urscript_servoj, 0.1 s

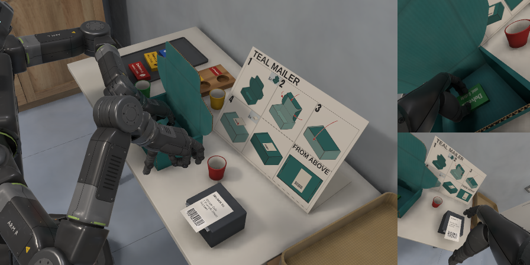R joints 102 72 -54 120 -97 97 -136, 439 -321 250, 0 0 -100, 100 0 0, 96, tips 15 -12 123, 24 105 124, 6 106 125, -10 40 67, -21 39 60. L joints 92 18 -88 110 45 -98 98, 497 5 32, 1 -1 -100, -98 -18 -1, 23, tips 16 -30 122, 23 -67 124, 6 -69 124, -10 -40 66, -21 -39 59. Torso joints 173. Base. Camera 266 -939 974, 25 67 -70, 94 -34 1
servoj([1.7850, 1.2643, -0.9363, 2.1030, -1.6963, 1.7007, -2.3673]) # right
rq_move(0) # right
set_thumb([0.015, -0.012, 0.123]) # right
set_index([0.024, 0.105, 0.124]) # right
set_middle([0.006, 0.106, 0.125]) # right
set_ring([-0.010, 0.040, 0.067]) # right
set_little([-0.021, 0.039, 0.060]) # right
servoj([1.6091, 0.3196, -1.5441, 1.9120, 0.7892, -1.7029, 1.7191]) # left
rq_move(194) # left
set_thumb([0.016, -0.030, 0.122]) # left
set_index([0.023, -0.067, 0.124]) # left
set_middle([0.006, -0.069, 0.124]) # left
set_ring([-0.010, -0.040, 0.066]) # left
set_little([-0.021, -0.039, 0.059]) # left
set_torso([0.173])
set_base([0.000, 0.000, 0.0000])

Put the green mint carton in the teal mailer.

servoj([1.7891, 1.2637, -0.9338, 2.1034, -1.6940, 1.7045, -2.3667]) # right
set_middle([0.005, 0.106, 0.125]) # right
set_ring([-0.010, 0.040, 0.066]) # right
servoj([1.6092, 0.3204, -1.5439, 1.9158, 0.7869, -1.7066, 1.7200]) # left
rq_move(121) # left
set_thumb([0.014, -0.012, 0.125]) # left
set_index([0.025, -0.080, 0.126]) # left
set_middle([0.006, -0.077, 0.127]) # left
set_little([-0.021, -0.039, 0.060]) # left
set_base([0.000, 0.000, -0.0004])
